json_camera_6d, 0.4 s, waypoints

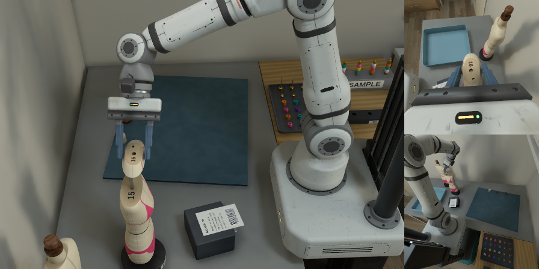R -149 41 1050, -4 100 6, -100 -4 -5, 48. Base. Camera 1153, 0 -72 -70
{"arm": {"position": [-0.149, 0.041, 1.050], "rotation": [0.049, 0.063, -0.997, -0.998, -0.036, -0.051], "gripper": 0.048}, "base": [0.000, 0.000, 0.000]}

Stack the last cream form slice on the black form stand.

{"arm": {"position": [-0.159, 0.067, 1.046], "rotation": [0.048, 0.059, -0.997, -0.998, -0.042, -0.050], "gripper": 0.044}, "base": [0.000, 0.000, 0.000]}
